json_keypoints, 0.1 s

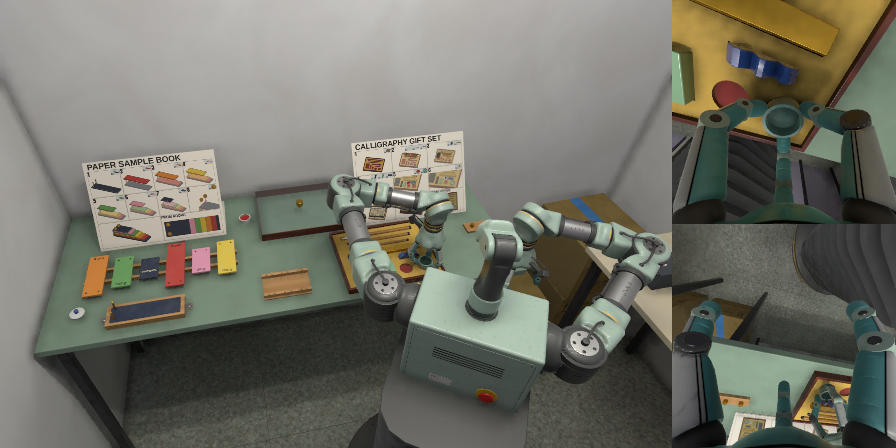R 371 -80 110, 0 0 -100, -32 95 0, 142, tips 0 -82 147, 71 41 147, -71 41 147. L 430 172 35, 1 1 -100, 100 -8 1, 43, tips 0 29 146, 26 -15 146, -26 -15 146. Base. Camera -673 73 1159, 69 26 -67, 37 -93 1
{"right": {"points": [371.4, -80.4, 229.7, 397.4, -157.0, 109.7, 345.4, -3.5, 109.8], "thumb": [0.0, -81.8, 146.7], "index": [70.7, 40.8, 146.7], "middle": [-70.7, 40.8, 146.7]}, "left": {"points": [428.8, 171.7, 155.4, 461.2, 169.7, 35.6, 398.0, 174.8, 35.2], "thumb": [0.0, 28.7, 146.2], "index": [26.3, -15.2, 146.2], "middle": [-25.8, -15.5, 146.3]}, "base": [0.0, 0.0, 0.000]}

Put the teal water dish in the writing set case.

{"right": {"points": [371.5, -80.4, 229.7, 397.4, -157.1, 109.7, 345.5, -3.6, 109.8]}, "left": {"points": [428.6, 172.4, 150.9, 453.7, 171.1, 31.1, 405.2, 175.0, 30.7], "thumb": [0.0, 23.1, 145.0], "index": [19.4, -11.2, 144.0], "middle": [-19.0, -12.0, 144.3]}, "base": [-0.1, 0.1, 0.000]}
